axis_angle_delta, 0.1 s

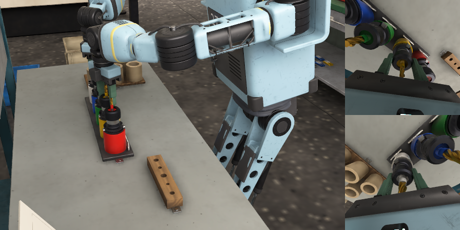R 490 -270 139, 0 0 -100, 47 88 0, 49. L 490 -1 148, -1 0 -100, -44 90 1, 50. Base. Camera 650 1184 727, -27 -84 -48, -95 31 0

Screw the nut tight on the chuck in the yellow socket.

right position: 0.1 0.1 0.0; rotation: 0.16 0.10 -0.98 0.5; gripper: 7.2
left position: 0.4 0.0 -0.1; rotation: -0.01 -0.04 -1.00 12.0; gripper: 4.1
base: 0.0 0.0 0.0
